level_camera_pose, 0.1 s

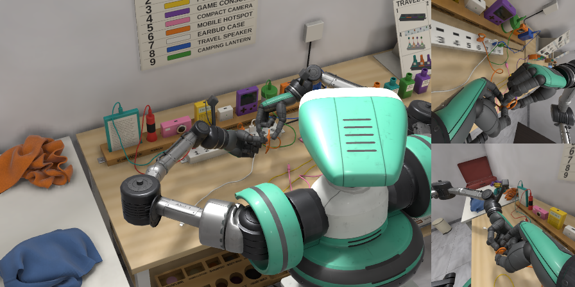R 158 1149 1303, -15 66 -74, -97 4 23, 11, tips 15 28 124, 15 65 125, 6 44 75, -10 40 67, -21 39 59. L 161 1168 1292, 98 1 -19, -12 -73 -67, 3, tips 18 -32 108, 18 -55 110, 6 -45 63, -10 -43 56, -22 -41 51. Base. Camera 1324, 0 67 74, 100 -1 0
R539787576485566426403504523011t500500500i500500500m500500500r500500500l500500500 L540792573598501481488427433003t500500500i500500500m500500500r500500500l500500500 B500500500

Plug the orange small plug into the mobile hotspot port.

R539788575485566426403504523011m500500499l501500499 L540792573598501481488427433000t499494495i503513492m500501501
